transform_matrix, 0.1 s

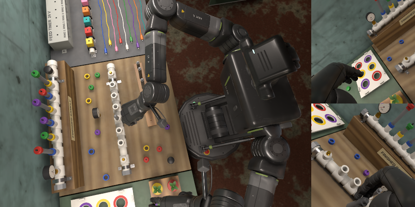R 516 9 139, -1 0 -100, 98 21 -1, 8, tips 15 34 125, 25 55 126, 7 58 125, -10 41 58, -22 40 53. L 433 307 294, 0 0 -100, -100 0 0, 96, tips 15 12 123, 21 -106 124, 4 -106 125, -13 -107 122, -28 -104 102. Base. Camera 464 193 991, -6 -27 -96, -98 19 0
right matrix: -0.213 0.977 -0.005 0.516 0.977 0.213 -0.001 0.009 0.000 -0.005 -1.000 0.139; gripper: 0.008; thumb: 0.015 0.034 0.125; index: 0.025 0.055 0.126; middle: 0.007 0.058 0.125; ring: -0.010 0.041 0.058; little: -0.022 0.040 0.053
left matrix: 0.001 -1.000 -0.002 0.433 -1.000 -0.001 -0.002 0.307 0.002 0.002 -1.000 0.294; gripper: 0.096; thumb: 0.015 0.012 0.123; index: 0.021 -0.106 0.124; middle: 0.004 -0.106 0.125; ring: -0.013 -0.107 0.122; little: -0.028 -0.104 0.102
base: 0.000 0.000 0.000

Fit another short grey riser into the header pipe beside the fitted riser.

right matrix: -0.053 0.999 -0.002 0.562 0.999 0.053 -0.003 0.018 -0.003 -0.002 -1.000 0.141; gripper: 0.000; thumb: 0.016 0.044 0.121; index: 0.023 0.049 0.124; middle: 0.006 0.053 0.123; ring: -0.010 0.041 0.057; little: -0.021 0.041 0.051
left matrix: 0.000 -1.000 -0.001 0.433 -1.000 0.000 -0.002 0.307 0.002 0.001 -1.000 0.294
